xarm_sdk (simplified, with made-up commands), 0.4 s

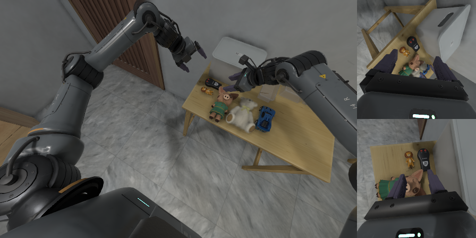R 666 2 886, 18 53 -83, 98 0 21, 56. L 661 197 928, 46 -46 -77, 54 -54 64, 94. Base. Camera 209 28 1374, 32 18 -93, 50 -86 0
right.set_servo_cartesian([665.5, 1.6, 885.7, 165.8, -31.4, 97.5])
right.set_gripper_position(505)
left.set_servo_cartesian([660.6, 197.1, 928.2, 139.9, 0.1, 45.1])
left.set_gripper_position(850)
base.move(0.0, 0.0, 0.0)

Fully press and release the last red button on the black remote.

finish()
